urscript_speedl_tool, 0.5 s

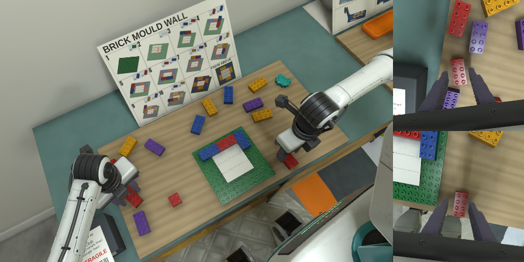R 224 763 279, 0 100 0, 85 0 53, 45. L -249 774 163, 0 100 0, 67 0 75, 45. Base. Camera 834, -6 90 43, 100 6 0

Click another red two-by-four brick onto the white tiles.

speedl(in_tool([-0.012, 0.009, 0.017, 0.01, 0.01, 0.00]), a=5) # right
rq_move(165) # right
speedl(in_tool([0.000, 0.000, 0.000, 0.00, 0.00, 0.00]), a=5) # left
rq_move(165) # left
set_base([0.000, 0.000, 0.000])
